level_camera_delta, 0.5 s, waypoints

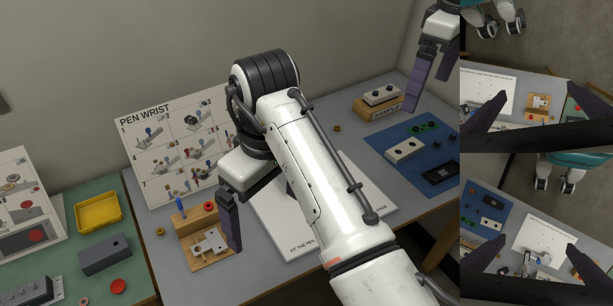R 359 446 581, 0 100 0, -73 0 -68, 128. L 19 482 323, 0 100 0, -73 0 -68, 128. Base. Camera 888, -6 71 70, 100 8 0

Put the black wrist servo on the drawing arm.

R500500500 L500499500 B541500502
